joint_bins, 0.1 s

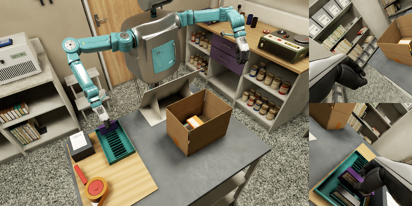R joints 75 118 -113 114 64 -14 22, 238 -562 96, 0 0 -100, 99 -17 0, 12, tips 15 33 124, 21 60 125, 5 60 125. L joints 98 52 -83 99 76 -62 27, 558 211 332, 8 -4 -100, -91 40 -9, 6, tips 15 -36 124, 21 -57 125, 4 -57 125. Torso joints 407. Base. Camera 1036 -762 972, -59 42 -69, 63 77 -7

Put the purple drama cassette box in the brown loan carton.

123 126 150 128 143 107 129 0 128 128 128 128 128 128 128 128 128 128 127 128 128 128 128 128 16 128 128 128 128 128 128 128 128 128 128 128 128 128
